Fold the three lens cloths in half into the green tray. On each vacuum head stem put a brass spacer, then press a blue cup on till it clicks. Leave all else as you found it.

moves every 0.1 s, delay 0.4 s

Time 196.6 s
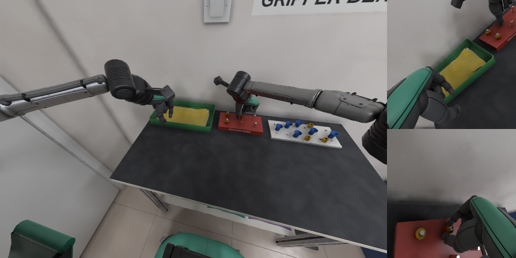C547 R549598368500600500575500566008t515530624i516560626m507545563r490542557l479541551e578534281 L472578341500600500464500407012t515473624i515434626m506457574r490460566l479461560e386531281 E514535

Ri500502500m499501504l501498506
Ri500499500m499501504r500498504
Rm500500502
Ri500498500m500500502r500499503
Rm500500502r500500502l500500501
hold
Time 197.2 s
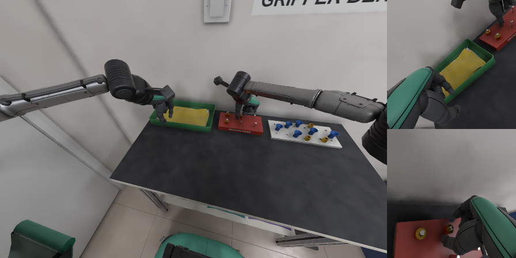C547 R549598368500600500575500566017t515525624i515570625m507545569r490541561l478540556e578534281 L472578341500600500464500407012t515473624i515434626m506457574r490460566l479461560e386531280 E514535

R500497500r500501502
R500494500m500499501
R500490499
R500487499m500499501
R500483500m500500501
R500482500
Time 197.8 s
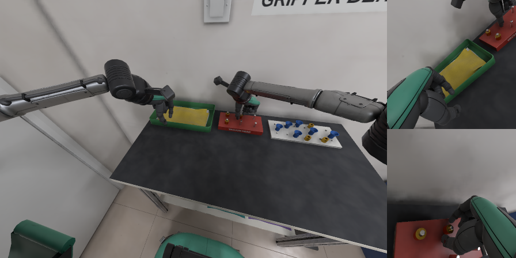C547 R549598368500600500575500566016t515525624i515568625m506545572r490540565l479539560e578534281 L472578341500600500464500407012t515473624i515434626m506457574r490460566l479461560e386531281 E514535

R500487500
hold
hold
hold
R506499496500497500500
